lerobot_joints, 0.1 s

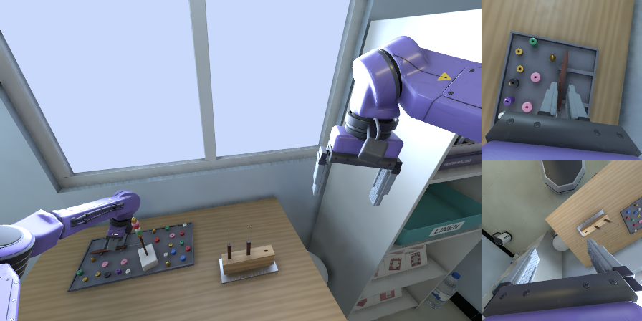R joints 140 24 69 80 90 125 -173, 478 -100 449, 0 0 -100, 0 100 0, 94. L joints 99 60 49 65 -67 -90 -29, 494 604 45, -20 39 -90, 89 46 0, 20. Torso joints 718. Base. Camera 137 22 698, 83 21 -51, 24 -97 0
{"right_j1.pos": 139.9, "right_j2.pos": 24.2, "right_j3.pos": 68.6, "right_j4.pos": 79.8, "right_j5.pos": 89.8, "right_j6.pos": 124.7, "right_j7.pos": -172.6, "right_grip.pos": 100, "left_j1.pos": 98.7, "left_j2.pos": 59.8, "left_j3.pos": 48.8, "left_j4.pos": 64.7, "left_j5.pos": -67.4, "left_j6.pos": -90.0, "left_j7.pos": -28.8, "left_grip.pos": 21, "t1.pos": 717.8, "forward.pos": 0.0, "left.pos": 0.0, "turn_left.pos": 0.0}

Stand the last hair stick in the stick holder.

{"right_j1.pos": 139.9, "right_j2.pos": 24.3, "right_j3.pos": 68.7, "right_j4.pos": 79.8, "right_j5.pos": 89.8, "right_j6.pos": 124.7, "right_j7.pos": -172.6, "right_grip.pos": 100, "left_j1.pos": 96.5, "left_j2.pos": 58.8, "left_j3.pos": 48.3, "left_j4.pos": 63.3, "left_j5.pos": -68.0, "left_j6.pos": -87.0, "left_j7.pos": -29.6, "left_grip.pos": 21, "t1.pos": 717.8, "forward.pos": -0.1, "left.pos": 0.0, "turn_left.pos": 0.0}
